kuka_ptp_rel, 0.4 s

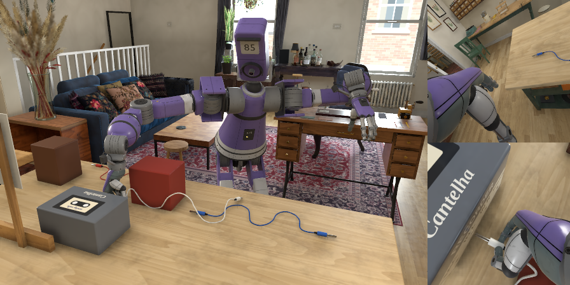R joints 95 82 -75 73 -93 73 -63, 474 -567 30, 45 44 -78, -40 -68 -62, 0, tips 18 36 106, 18 57 107, 6 45 63, -10 42 56. L joints 136 95 -79 130 86 -83 36, 400 347 242, 0 0 -100, -100 0 0, 96, tips 15 12 123, 21 -106 124, 4 -106 125, -13 -107 122. Torso joints 392. Base. Camera 1551 -390 646, -93 13 -34, 14 99 0

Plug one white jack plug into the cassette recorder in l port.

R: PTP_REL {A1 0.52, A2 -1.97, A3 0.46, A4 -3.29, A5 -0.32, A6 0.71, A7 -1.47}
R: GRIP(0.4)
